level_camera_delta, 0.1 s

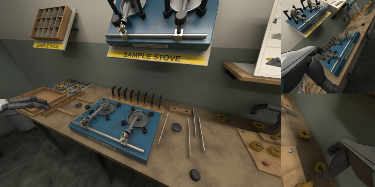R 631 377 337, 1 98 19, -15 -19 97, 70, tips 15 4 125, 21 90 126, 4 89 125. L -384 252 199, 19 96 18, -72 26 -65, 96, tips 16 36 106, 21 -130 107, 4 -130 108. Base. Head 0 33. Camera 438, 0 54 84, 100 0 0

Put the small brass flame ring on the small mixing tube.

R501506500494500501501t500500500i500501500m500500500 L500500500t499500501i500500500m500500500 B500500500 E499500
